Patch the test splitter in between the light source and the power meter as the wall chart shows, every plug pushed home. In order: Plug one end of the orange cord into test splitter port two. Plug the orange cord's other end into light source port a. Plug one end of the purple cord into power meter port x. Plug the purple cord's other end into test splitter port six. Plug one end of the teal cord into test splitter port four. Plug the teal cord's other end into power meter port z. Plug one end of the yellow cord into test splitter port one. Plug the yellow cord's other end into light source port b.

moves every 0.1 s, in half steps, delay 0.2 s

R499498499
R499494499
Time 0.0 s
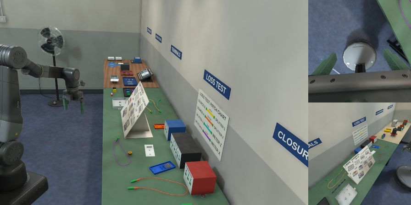C523 R389666589500600500593500464110e347568516

R499482499e500484500
R500466497e500466500
R500454497e500456500
R500448497e500456497
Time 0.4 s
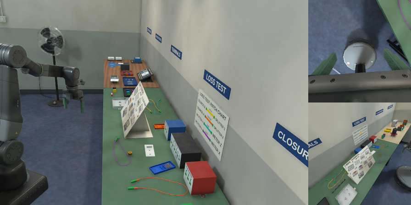C523 R389663589500600500593500464110e347567516

R500450500e500458497
R499458499e500460500
R499462499e500460500
R499460499e500460500
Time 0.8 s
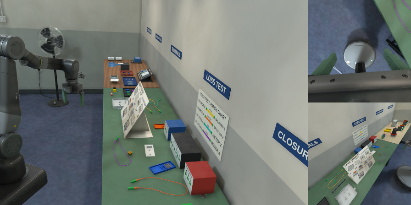C523 R389652589500600500593500464110e347557515

R499460499e500460500
R500464497e500460503
R500478497e503466506
hold
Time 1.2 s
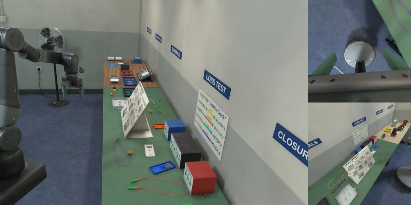C523 R389644589500600500593500464110e347549516

hold
hold
hold
hold
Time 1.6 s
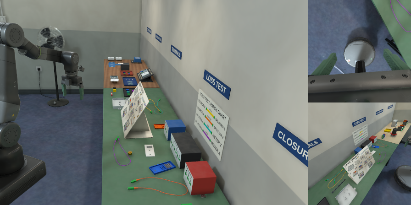C523 R389643589500600500593500464110e347544516

R515514487
R532532473500502500460
R541544464500514500460
R542546463500526500460
R538540467500534500500
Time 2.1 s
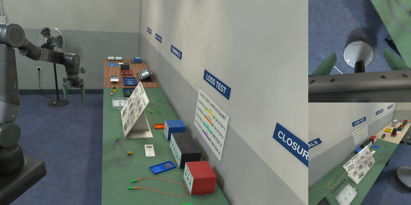C523 R392646586500600500593500464110e349545517

R532532473501538499460
R527530476501540499460
R527528476500540500464
R527528476499540499500
